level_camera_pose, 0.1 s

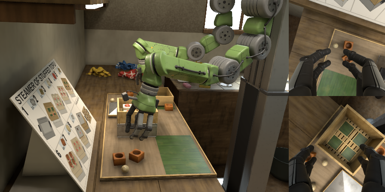R 39 468 1523, 20 95 22, 74 1 -68, 118, tips 18 -67 147, 18 67 147, -18 67 147, -18 -67 147. L -15 427 806, -27 96 -12, -39 0 92, 31, tips 18 23 146, 18 -24 146, -18 -24 147, -18 24 147. Base. Camera 1369, 1 34 94, 100 -4 0
R510617631520595522574501432118t500500500i500500500m500500500r500500500 L496607451473596488461500592031t500500500i500500500m500500500r500500500 B500500500

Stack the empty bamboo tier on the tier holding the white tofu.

R513618630523596519562500421118t500501500 Lt500499500
